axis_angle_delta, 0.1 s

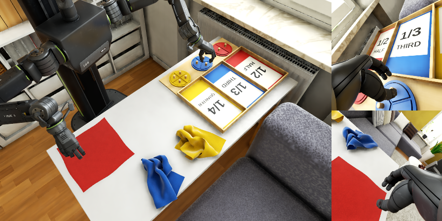R 409 -394 132, -1 0 -100, 95 -30 -1, 28, tips 12 19 104, 20 59 106, 5 59 106, -8 34 55, -18 32 50. L 550 349 68, 2 1 -100, -85 -53 -2, 28, tips 12 -19 105, 20 -60 105, 5 -60 105, -9 -34 56, -18 -33 50. Base. Camera 933 -512 926, -36 46 -81, 82 56 -5

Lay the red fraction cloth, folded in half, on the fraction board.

right position: 1.7 3.1 0.0; rotation: 0.29 -0.34 0.89 1.2; gripper: 2.8; thumb: 0.0 0.0 0.0; middle: 0.0 0.0 0.0; ring: 0.0 0.0 0.0; little: 0.0 0.0 0.0
left position: 0.0 0.0 0.0; gripper: 2.7; thumb: 0.0 0.0 0.0; index: 0.0 0.1 0.0; middle: 0.0 0.0 0.0; ring: 0.0 0.0 -0.1; little: 0.0 0.0 0.0
base: -0.6 -1.3 -0.8
